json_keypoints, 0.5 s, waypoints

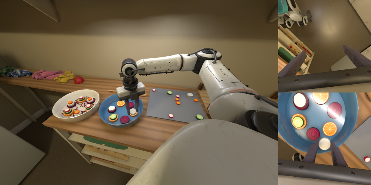R 418 -275 936, -1 -1 -100, -33 -94 1, 39. L 305 447 1235, 0 0 -100, 0 100 0, 128. Base. Head -43 38. Camera 133 -59 1344, 58 -54 -61, -68 -73 0
{"right": {"points": [418.5, -273.7, 1056.0, 427.5, -247.3, 935.6, 408.0, -302.9, 936.3]}, "left": {"points": [304.4, 447.0, 1354.7, 304.5, 521.1, 1234.8, 304.7, 373.1, 1234.6]}, "base": [0.0, 0.0, 0.000], "head": [-0.752, 0.660]}

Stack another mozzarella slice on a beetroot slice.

{"right": {"points": [447.1, -232.2, 1056.2, 456.5, -205.4, 936.1, 437.8, -260.2, 936.4]}, "left": {"points": [304.4, 447.2, 1355.0, 304.4, 521.2, 1235.0, 304.6, 373.2, 1235.0]}, "head": [-0.750, 0.660]}
